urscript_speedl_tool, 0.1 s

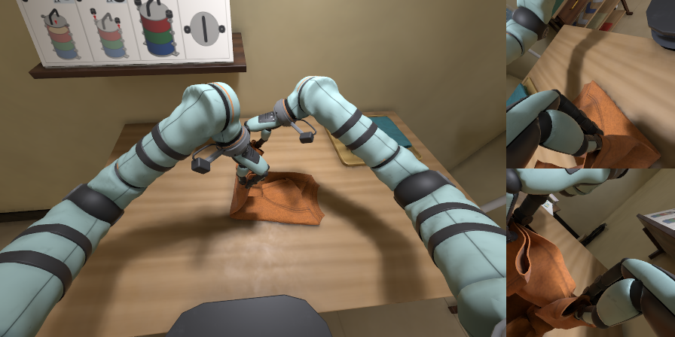R 2 378 367, -21 98 2, -97 -22 7, 1, tips 12 29 105, 18 43 105, 4 42 106. L -8 378 243, -22 98 1, -98 -22 5, 0, tips 11 -32 105, 16 -41 105, 3 -43 105. Base. Head -5 42. Camera 1310, 1 79 61, 100 -2 0

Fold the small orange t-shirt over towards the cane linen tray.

speedl(in_tool([-0.002, -0.082, -0.024, -0.09, 0.00, 0.01]), a=5) # right
rq_move(255) # right
set_thumb([0.000, 0.000, 0.000]) # right
set_index([0.000, 0.000, 0.000]) # right
set_middle([0.000, 0.000, 0.000]) # right
speedl(in_tool([-0.003, -0.089, -0.025, -0.09, -0.01, -0.05]), a=5) # left
rq_move(255) # left
set_thumb([0.000, 0.000, 0.000]) # left
set_index([0.000, 0.000, 0.000]) # left
set_middle([0.000, 0.000, 0.000]) # left
set_base([0.000, 0.000, 0.00])
set_head([0.00, 0.00])
